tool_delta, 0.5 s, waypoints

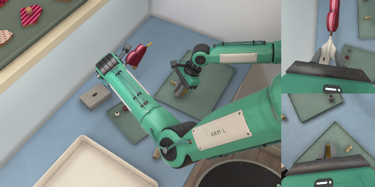R 125 988 771, -40 90 -15, -38 -1 93, 14. L -129 850 767, -3 80 60, 67 46 -58, 45. Base. Camera 1033, -3 79 61, 100 3 0

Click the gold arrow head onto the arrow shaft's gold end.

R535651408478501453486 L500500500500500500490 B500500500
